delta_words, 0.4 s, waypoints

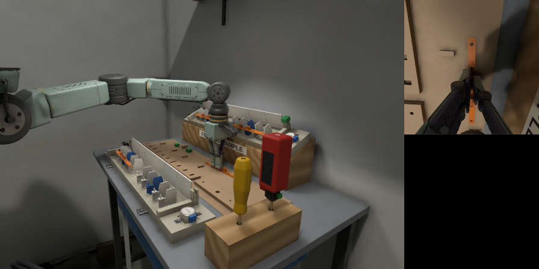R 58 314 795, 0 100 0, 80 0 60, 3. Base. Camera 339, 0 26 97, 100 -1 0

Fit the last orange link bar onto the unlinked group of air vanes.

R left 11 up 54 near 10 close 3 B500500500
